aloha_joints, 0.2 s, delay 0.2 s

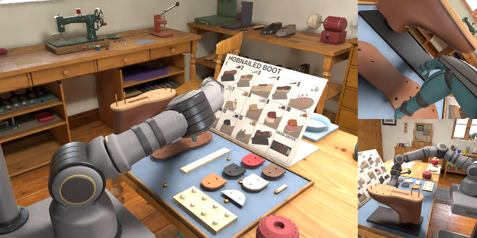R joints 24 68 67 74 -29 55 -62, 532 217 62, 0 0 -100, 0 100 0, 81, tips 13 -8 104, 17 87 105, 3 87 105. Torso joints 502. Base. Camera -140 -553 609, 58 69 -43, 76 -64 -1
[0.418, 1.189, 1.177, 1.289, -0.499, 0.952, -1.088, 1.00, 0.013, -0.008, 0.104, 0.017, 0.087, 0.105, 0.003, 0.087, 0.105, 0.502, 0.000, 0.000, 0.000]

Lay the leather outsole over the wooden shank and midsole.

[0.416, 1.211, 1.159, 1.300, -0.507, 0.921, -1.100, 1.00, 0.013, -0.008, 0.104, 0.017, 0.087, 0.105, 0.003, 0.087, 0.105, 0.502, 0.000, 0.000, 0.000]
